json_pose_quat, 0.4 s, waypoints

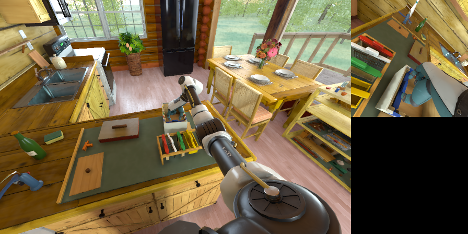R 570 -421 973, 2 -1 -100, 47 88 0, 28, tips 15 17 124, 14 77 125, 6 44 74, -10 40 66, -22 39 59. Base. Head -36 40. Camera 66 -55 1518, 61 -45 -65, -59 -81 0
{"arm": {"position": [0.570, -0.421, 0.973], "rotation": [0.009, 0.244, 0.970, -0.002], "gripper": 0.028, "thumb": [0.015, 0.017, 0.124], "index": [0.014, 0.077, 0.125], "middle": [0.006, 0.044, 0.074], "ring": [-0.010, 0.040, 0.066], "little": [-0.022, 0.039, 0.059]}, "base": [0.000, 0.000, 0.000], "head": [-0.631, 0.699]}

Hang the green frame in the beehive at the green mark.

{"arm": {"position": [0.544, -0.412, 0.999], "rotation": [0.008, 0.362, 0.932, 0.001], "ring": [-0.010, 0.040, 0.065], "little": [-0.021, 0.039, 0.059]}, "head": [-0.630, 0.699]}
